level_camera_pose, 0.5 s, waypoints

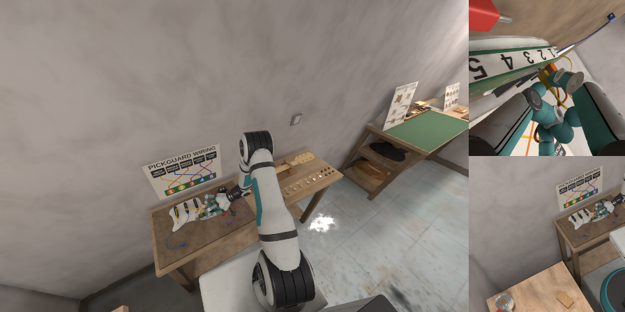R -154 836 461, -83 50 -25, -49 -87 -11, 38, tips 0 28 100, 11 1 148, 16 21 108, -16 22 108, -11 1 148. Base. Camera 1742, 0 67 75, 100 0 0
R461709365417550475451413489038t500500500i500500500m500500500r500500500l500500500 B500500500

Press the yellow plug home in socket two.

R461709365417550475451414489038t500500499i505495499l495494499
